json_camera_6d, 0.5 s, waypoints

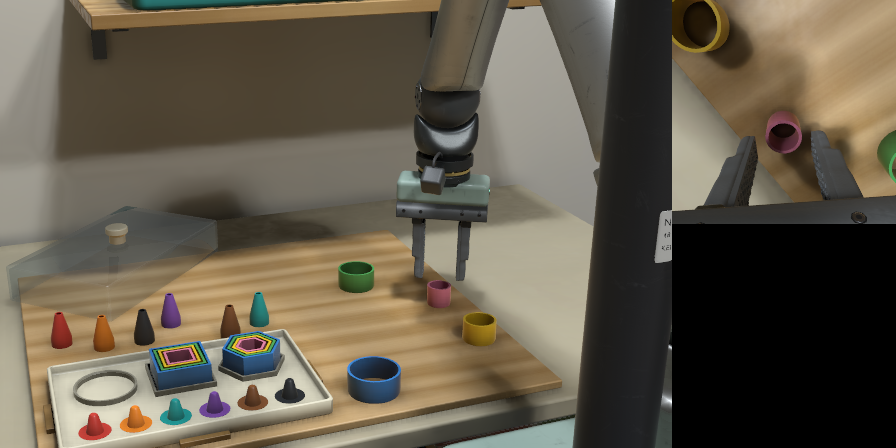R 132 56 1226, 0 94 35, -99 -6 16, 41. Base. Camera 537, 0 -94 -35
{"arm": {"position": [0.132, 0.056, 1.226], "rotation": [-0.172, 0.343, -0.923, -0.985, -0.063, 0.160], "gripper": 0.041}, "base": [0.000, 0.000, 0.000]}

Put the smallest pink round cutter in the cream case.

{"arm": {"position": [0.131, 0.080, 1.233], "rotation": [-0.173, 0.343, -0.923, -0.985, -0.063, 0.161], "gripper": 0.041}, "base": [0.000, 0.000, 0.000]}
